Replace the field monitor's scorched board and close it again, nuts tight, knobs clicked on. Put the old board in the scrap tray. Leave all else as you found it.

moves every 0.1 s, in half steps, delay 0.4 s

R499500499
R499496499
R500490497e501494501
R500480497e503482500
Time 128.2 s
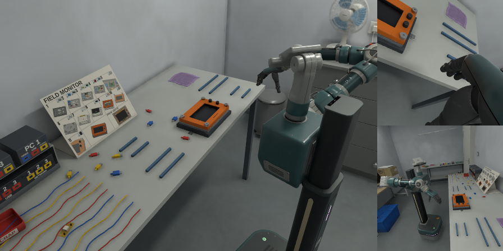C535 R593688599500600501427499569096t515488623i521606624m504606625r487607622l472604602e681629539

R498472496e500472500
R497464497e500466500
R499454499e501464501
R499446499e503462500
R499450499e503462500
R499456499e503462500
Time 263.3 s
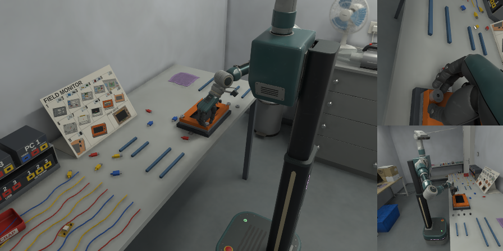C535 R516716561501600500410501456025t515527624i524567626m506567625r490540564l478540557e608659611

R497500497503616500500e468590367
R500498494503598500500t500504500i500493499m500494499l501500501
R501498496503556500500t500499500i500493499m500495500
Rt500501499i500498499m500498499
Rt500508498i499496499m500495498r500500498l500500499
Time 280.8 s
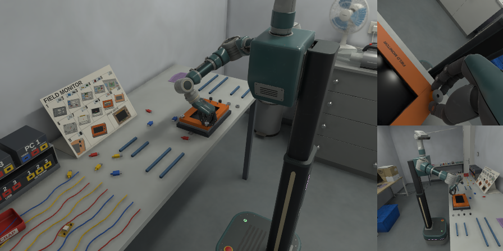C535 R515715561499600499588500452018t515530625i524563626m506564626r490542556l478542551e555643612

R501500499500614500500l500500502
R501500499501614501500m500499500r500500504l501500502
R501500496500610503500r500500502
R501498493500600503500r500500502l500500502e584506501
R501498493499592501500l500500502e583536481
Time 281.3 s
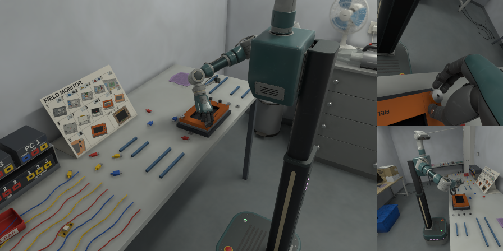C535 R515715561500600500504500400025t515527624i523566626m506567626r490540563l478539556e580645620

R501498493499590501500e582560462
R501500496501590501500
R501498496501594501500e555564447
R498498496501602501500
R498498496501610501500
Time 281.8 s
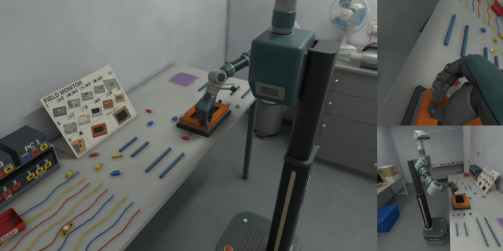C535 R515715561501600500423500436024t515527625i523566626m506566626r490540566l479539559e602651618

R497498497503614503500
R498498496504614501500t500505500i500495500m500495500
R500498497503614500500t500506500m500494500e467590374
R501500496501598499500i500494500m500494500
R501500496501554499500t500501500i500494500m500494500
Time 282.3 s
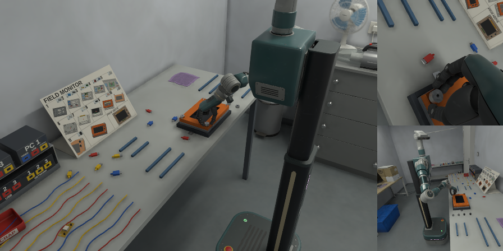C535 R516716561500600500401500514024t515527625i523566626m506566626r490540566l479539559e611672598

R501500496501518499500t501503499i500498499m500498499
Rt502510497i499496498m500494497r500500499l500500499
Rt502517495i499494498m500492496r500500497l501500497
Rt502519494i499491497m500491496
Rr500500497l501501497
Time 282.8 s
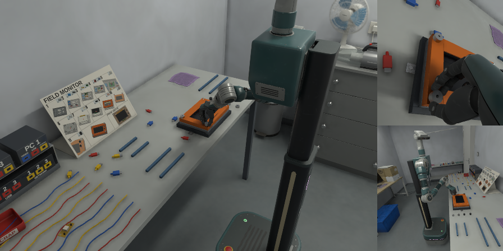C535 R516716561500600500437500578015t514530625i524560626m506561627r490540566l479539559e605686577

Rr500500497
Rl500500498
Rr499500497l500500498
hold
Rr500501497l500501498
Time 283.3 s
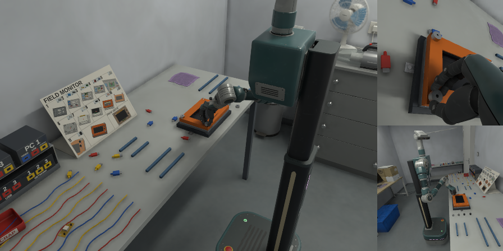C535 R516716561500600500438500578012t515533624i525560625m506561626r491540561l479540555e605686576

R501498496500496500500
R500498497500462500500
R500498497500418500500t502517494r500501498l500501499e535442598
R501498499500394500500
R501500499500388500500
R503500497500386500500m499491496r499502499
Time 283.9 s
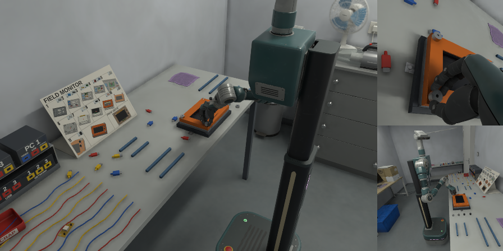C535 R516716561501600500430500571012t515533624i525560625m506561626r490541558l479541552e606685580

R503500497500386500500
R503500497499394499500
R501498499497404500500
R501498499499410501500e447434549
R501498499499410501500e431438542
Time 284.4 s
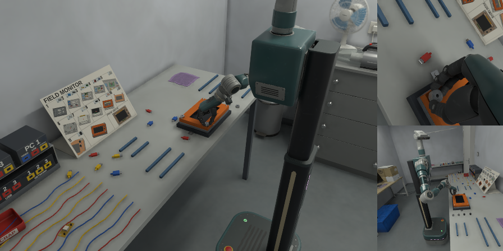C535 R515716561500600502405501470012t516534624i525560625m505561626r490543556l478541551e609662609

R501500499500406500500t501516495e422454528
R500500500501398499500
R500498497500392497500
R500498497499388499500
R500500497499386499500
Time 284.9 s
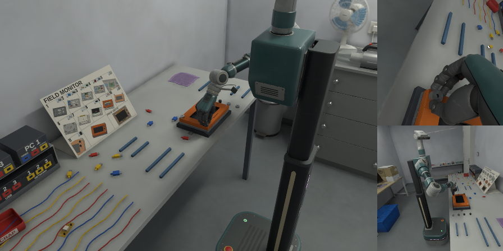C535 R515715561499600501452500412012t516534624i525560625m505561626r490543556l478541551e593646621

R501500496500386500500e398502471
R501498496501386499500
R501498496503386500500
R501500496500388500500t500513496i498493498m500493497e414488463
R501498499500388500500t500505499i499497499m500497499
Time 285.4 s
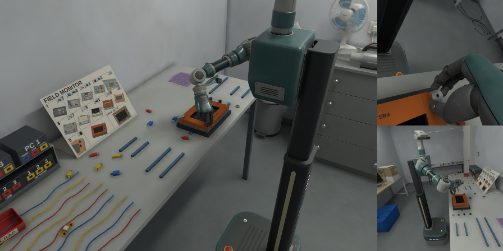C535 R515715561499600499548500413012t515533624i525560625m505560626r490543556l478541551e569647616

R501498499501398499500t500500499i500501500m500501500
R500500497503470500500t500499500i500501500m500502500
R501500499500556500500t500499500i500502500m500502500
R503500500499602501500t500498500i500502500m500502500
R501500499500612500500t500496500i500505500m500505500r500499501l500500501e575510537
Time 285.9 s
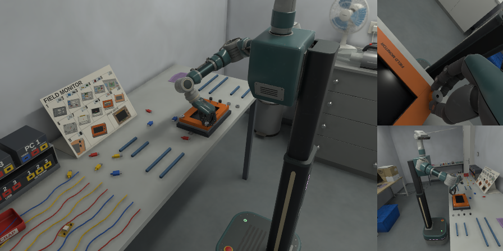C535 R515715560500600499600500494014t515532625i524561625m505561626r490543556l478541551e548644607

R500500497500614500500t500496500i500504500r500498504
R501498496500614500500t500498500m501502500r500499503l501498505
R503498497499614501500r500499506l500499503e600498533
R501498499499614501500i499500500l501498504
R500500497500614503500r500500504l501498503
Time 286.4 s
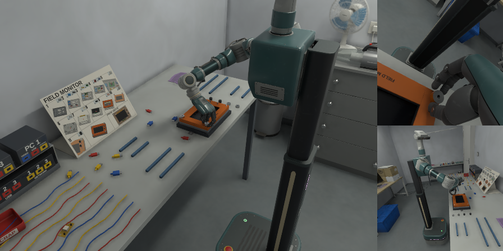C535 R515715561500600500568500426024t515527624i524566626m505566626r490542557l478541552e563647614

R501500496500614503500r500500502l501499503
R501498496499608501500r500500502e592500504
R500496494497602503500e590528483
R498498493500598503500l500500501e587552466
R501498493501594501500r500499501
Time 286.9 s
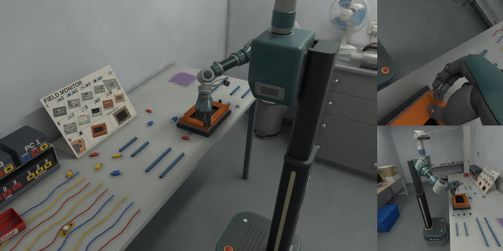C535 R515715561500600501472501404024t515527624i523567625m506567626r490541564l479538558e588646621

R500498494501594501500
R498498496500600503500e547572435
R498498496500610503500t500504500i500496500m500496500
R500498497501614501500t500505500i500495500m500494500
R498496496501604501500t500505500i500495500m500494500
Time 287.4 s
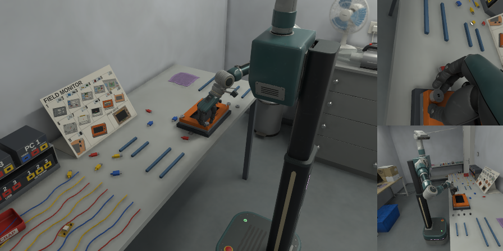C535 R516716561501600501405501469024t515527624i523567625m506567626r490540566l479539559e607657613

R500496497501566501500t500505500i500499500m500499499e491552434
R501498499t500501500i500498500m500497499
R500498500503504500500t501507497i499495498m500493497r500500499l500501499
Rt502513495i499492497m500490496r500500497l501501498
Rt501513496i499493498m499493497l501501497
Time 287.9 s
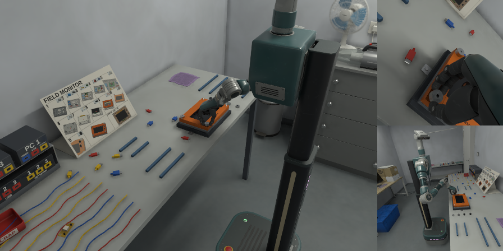C535 R516716561500600500411501545016t515531625i524563626m506563626r490540566l479539559e610678590

R501498496500490500500r500500497
R501498496500450500500r500500497l500500498
R501498499500408500500r500500497l500500498
R501496499500390500500r500500497l500500498
R503496497500390500500t501513496i499492497m500493497r500501497l500501498
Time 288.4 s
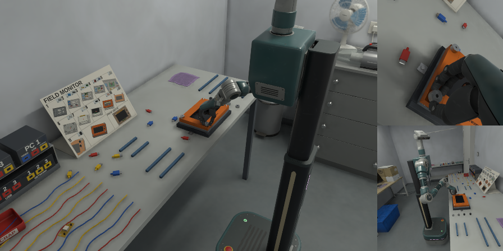C535 R516716561501600501410500544014t515532624i524562625m506561625r490540563l479540556e610678590

R503496497500398500500t501514495i499491497m500492497r500501497l500501498
R501496499497406500500t501516495i498490497l500501498
R500496497497408500500r500501498l500501498
R500496497497410500500t500516495
R500496497500408500500r500501499
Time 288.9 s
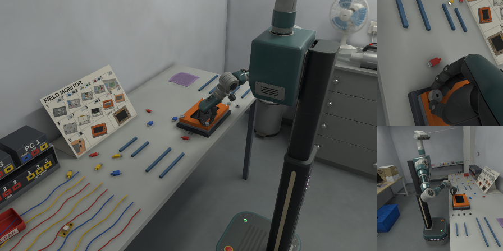C535 R515715561500600502413501450013t516533624i524562626m505561625r490541558l478541553e607657613

R500496497500398500500
R500496497500390500500
R501496496499388499500i499489496r499502499
R501498496501386499500
R500500494501386499500e394496475
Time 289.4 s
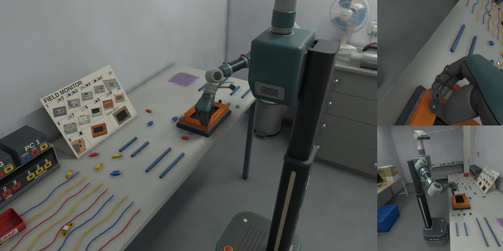C535 R515715561499600501473500404013t516533624i523563626m505561626r490542556l478542551e590649619

R498500496501388499500e396484474
R500498497501388499500
R500498497501386499500e415482468
R501500496501386501500e420474469
R501500496501398501500e430462476
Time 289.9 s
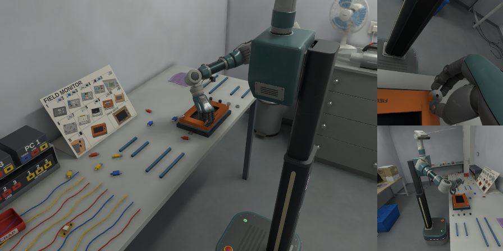C535 R515714561499600499576500434013t515533624i524561625m506560626r490543556l478542551e564649613

R500498497501438499500
R501498499
hold
hold
R500494497e494488503
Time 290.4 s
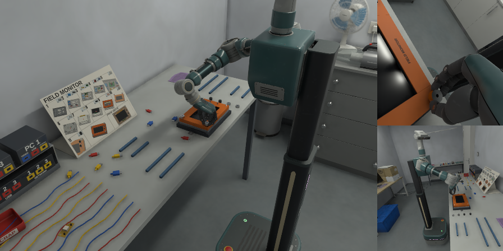C535 R515714560500600499600500507013t515533624i524561625m506560626r490543556l478542551e546642606

R500486494500506500500e492476506
R497476486500536500500e500476511
R493472472500568500500e516492515
R486482457500586500500e523510513
R482494443500592500500e530530506
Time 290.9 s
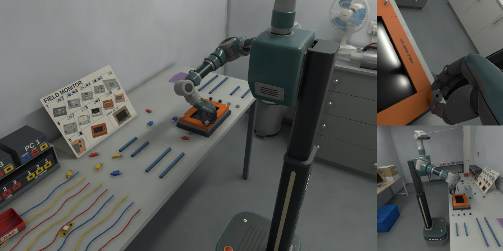C535 R515713560500600499600500507013t515533624i524561625m506560626r490543556l478542551e545640607

R479498437500594500500
R481502438499594501500
R484516450499594501500
R489530462499592501500
R494544478500592503500e566526517
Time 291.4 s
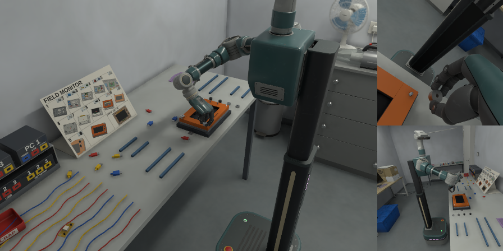C535 R511709549500600500578500438013t515533624i524561625m506560626r490543556l478542551e551643609

R498552487500594503500
R500560494500594503500
R501560496499588501500
R501544496499558501500
R501526496500526503500
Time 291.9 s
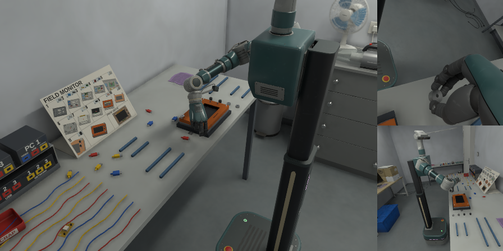C535 R508718541500600500504500400013t515533624i524561625m506560626r490543556l478542551e566651613

R500516497501508501500
R501514499
hold
hold
hold
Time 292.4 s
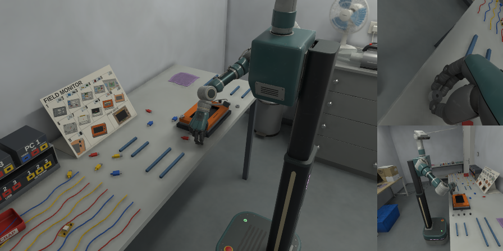C535 R508728541500600500460500408013t515533624i524561625m506560626r490543556l478542551e576656612

Rt501508498i499495499m500496499
Rt499500500i500499500m500499500
Rt500499500i500501500m500501500
Rt500499500i500502500m500502500
Rt500499500i500503500
Rt500498500i500503500m500503500
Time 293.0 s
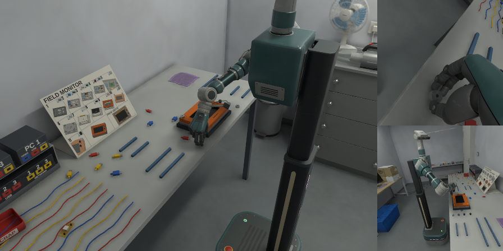C535 R508729541500600500461500408014t515532624i524562626m506561626r490543556l478542551e576657612

Rt500494500i500506500m500507500r500498504l501498502
Ri499504500m500506499r500499503l501497503
Rr500498507l501498505
Rt501499500r500500504
Rm501500500r500500504l500500503
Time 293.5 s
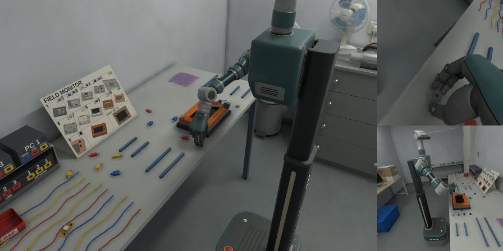C535 R508729541500600500461500408023t514528625i524567626m506566626r490543557l478541552e576657612

Rr500500502
Rr500500502l500500502
hold
Rr500499501l501500502
Rr500499501
hold
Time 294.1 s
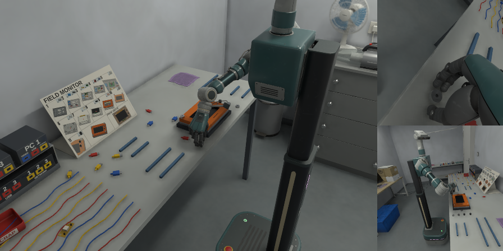C535 R508729541500600500461500408029t515525625i524569626m507569625r490541565l478539559e576657612

R500484497500512500500t500499500i500501500m500501500r500500501
R500458497500532500500
R501438496500556500500i500501500e554512501
R500430497500580500500e580550473
R496436507501596501500e576564456
R487448523501604501500
R474464536500606500500
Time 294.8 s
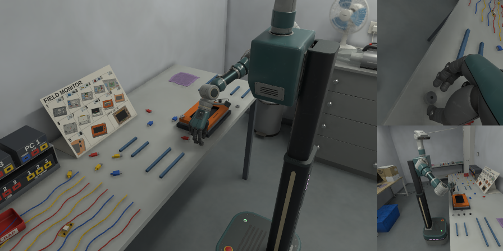C535 R508722541500600500441500419031t515524625i524570626m507570625r490541566l479539560e582657613

R466480548500606500500
R462490555500606500500
R463496561503606500500e469552428
R460500564501606499500e451546427
R458502565501606499500e436538424
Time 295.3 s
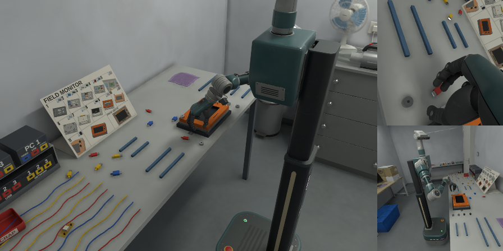C535 R503710550500600500400500507031t515524625i524570626m507570625r490541566l479539560e593673599

R460502564501606499500e425530425
R458500562501606499500e414518428
R462502558501602499500e410508432
R466506548501596499500e415504421
R476510535501580499500e431508398
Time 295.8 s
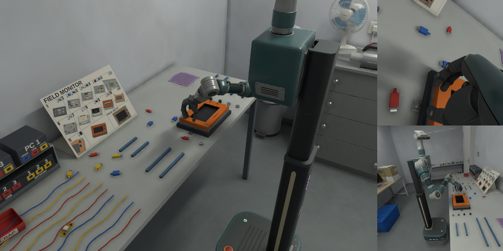C535 R492709568500600499449501586031t515524625i524570626m507570625r490541566l479539560e581684580

R486510517501548499500e456504415
R494508503501520499500e479500455
Re491498486
hold
R500500497
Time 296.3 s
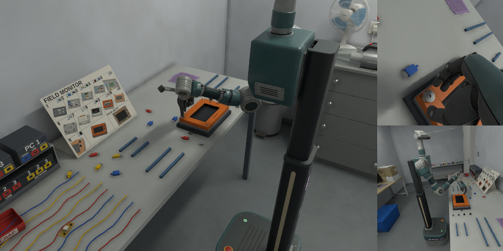C535 R486711578500600499514501599031t515524625i524570626m507570625r490541566l479539560e563687559

hold
R500502497
R500510497
R501514499
R501514499
R500512497
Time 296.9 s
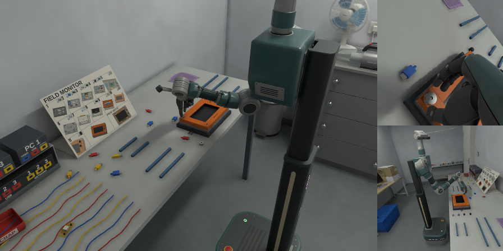C535 R486712578500600499515501599031t515524625i524570626m507570625r490541566l479539560e562686557

R500510497
R500508497
hold
hold
Rt500503500i500498500m500498500
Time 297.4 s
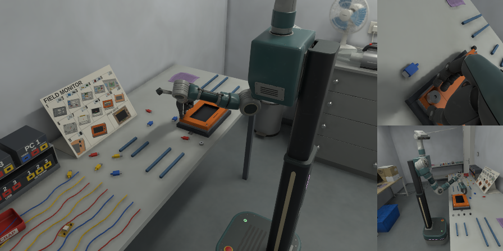C535 R486715578500600499515501599031t515524625i524570626m507570625r490541566l479539560e563687557

Rt500506500i500494500m500495500
hold
Rt500505500i500494500m500495500
Rt500505500i500494500m500495500
Rt500505500i500494500m500495500
Rt500501500i500498500m500499500
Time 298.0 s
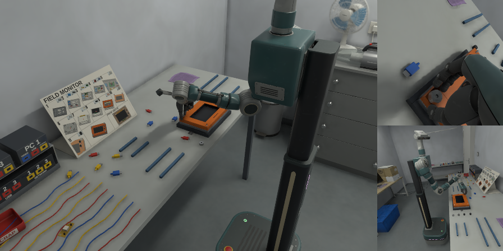C535 R486716578500600499515501599022t515528625i524565626m507566625r490541566l479539560e564687556

Rt500507497i499496498m499497498r500500499l500500499
Rt501514495i499493497m499494497r500500497l500500498
Rt502518493i498490496m499492496l501500497
Rt502517494m500493497r500500497
Rr500500497l501501497
hold
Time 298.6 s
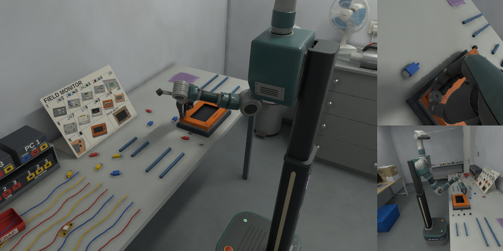C535 R486716578500600499515501599013t515533624i524561626m506562625r490541565l479539559e563687556

Rr500500497l500500498
Rl500500498
Rr500501497l500500498
hold
Rr500501498l500501498
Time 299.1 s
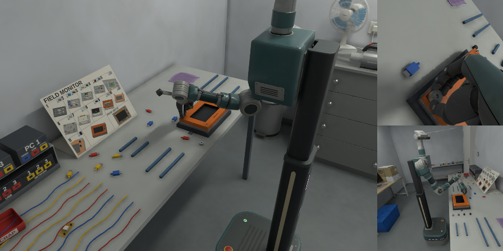C535 R486716578500600499515501599012t515533624i524561625m506561624r490541560l479539554e564687556

hold
R501496499
Rr500501499l500501499
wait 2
R501498499500454500500
R501498499500408500500
R504498498500388500500e585500590
R503498500500388500500
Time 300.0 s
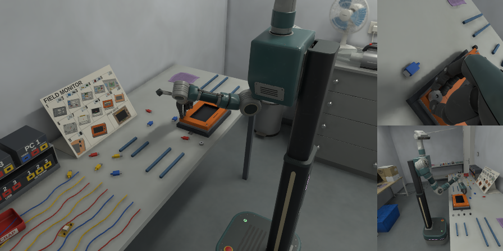C535 R486716578500600499512501599012t515533624i524561625m506561625r490542556l478541551e564687556

R501498499500386500500
R501498499500386500500t499516495m500494498
R503498497500386500500e549444611
R503498497500386500500
R501498499499390501500
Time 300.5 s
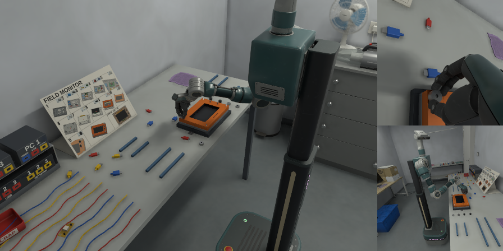C535 R486716579501600500422501563012t516533624i524561625m506561624r490542556l478541551e583686578

R501498499497396500500
R501498499497400500500
R500498497499400501500e455428560
R501498499500400500500e439434545
R500498500499400499500
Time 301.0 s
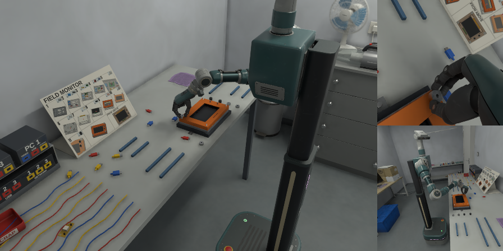C535 R486715579500600501402500478012t515534624i524561625m506561625r490542556l478541551e589669604

R500498500499396499500
R499498499499392499500
R500498497500388500500
R500498497500386500500
R500498497501386499500
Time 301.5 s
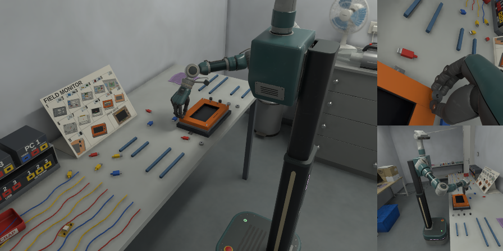C535 R485715579499600500458500409012t515534624i524561625m506562625r490542556l478541551e573657611

R498498496501386499500
R500498494501386499500e411468452
R501498496501386499500
R501498496503386497500t501510497i499494498m500496498e435458464
R501498496504386498500t500502500i500499500m500499500e445450476
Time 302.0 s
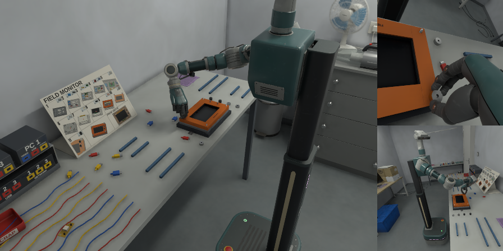C535 R485715579498600498564500423012t515533624i524561625m506561625r490542556l478541551e547651601

R501498496501422499500t500499500i500501500m500501500e460454487
R501498499501506499500i500502500m500502500
R503500500500578500500t499499500i500502500m500503500
R503500500500608500500t499498500i500502500m500503500e539518528
R504500498500614500500t500497500i500503500m500503500
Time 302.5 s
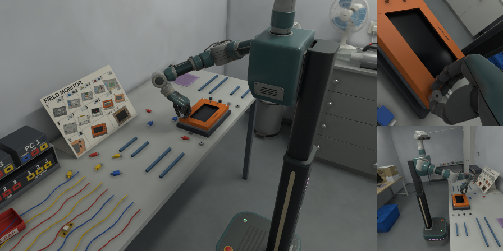C535 R485715578499600499600501496015t515532625i524562626m506562625r490542556l478541551e533640595

R503498497500614500500t500497499
R503500497499614501500r500500503l500500502
R501498499499614501500t501499500r500499504l500499503
R503498497499614501500r500497504l501498506
R503498497500614500500r500498505l500499504e602512543
